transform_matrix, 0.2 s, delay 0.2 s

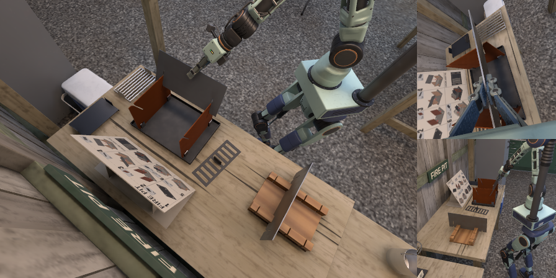R 602 -86 255, 62 -7 -78, -63 -64 -44, 2. Base. Camera 689 525 906, -13 -42 -90, -98 19 6
matrix: 0.472 -0.626 0.621 0.602 -0.764 -0.642 -0.065 -0.086 0.439 -0.443 -0.781 0.255; gripper: 0.002
base: 0.000 0.000 0.000

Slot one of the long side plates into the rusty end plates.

matrix: 0.469 -0.626 0.623 0.615 -0.767 -0.639 -0.064 -0.072 0.438 -0.448 -0.780 0.214; gripper: 0.000
